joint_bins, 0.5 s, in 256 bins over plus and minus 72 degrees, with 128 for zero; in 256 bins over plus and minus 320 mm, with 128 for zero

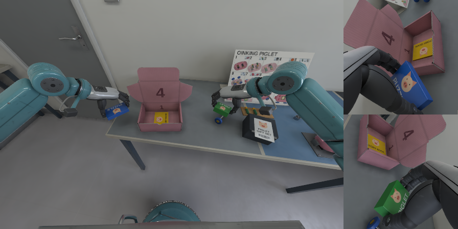R joints 54 52 -32 116 69 -77 -9, 514 -228 924, 13 -7 -99, 62 79 2, 57, tips 15 10 124, 21 82 125, 4 82 125. L joints 59 57 -40 115 73 -72 -10, 514 232 923, 12 7 -99, -60 80 -2, 86, tips 15 6 125, 21 -94 125, 4 -96 126. Torso joints 234. Base. Camera 175 0 1284, 65 -1 -76, -2 -100 0

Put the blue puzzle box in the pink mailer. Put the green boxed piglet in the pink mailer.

128 128 128 128 128 128 128 113 128 128 128 128 128 128 128 128 128 128 128 128 128 128 128 128 187 129 128 128 127 128 128 128 128 128 128 128 146 128
